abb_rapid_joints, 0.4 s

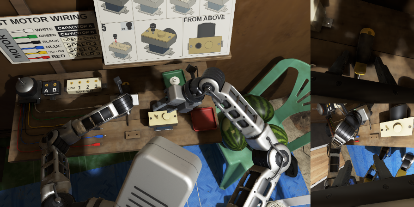R joints 94 26 -64 88 -62 88 48, 422 1 1057, -16 59 -79, 30 -73 -61, 50. L joints 53 33 -57 99 -150 92 66, 553 184 798, 52 16 -84, 29 -96 0, 60. Torso joints 302. Base. Camera 77 -43 1860, 40 8 -91, 20 -98 0
T_ROB_R: MoveAbsJ [94.0,26.4,-63.6,87.7,-62.5,88.5,48.1], vmax, fine, tool0;
T_ROB_R: g_MoveTo 50.4;
T_ROB_L: MoveAbsJ [53.4,32.5,-56.6,99.3,-149.8,92.2,65.9], vmax, fine, tool0;
T_ROB_L: g_MoveTo 60.4;
Set_torso [302.5];
Set_base [0.0,0.0,0.0];

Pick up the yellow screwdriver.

T_ROB_L: g_MoveTo 21.1;
Set_base [-0.1,0.0,0.0];
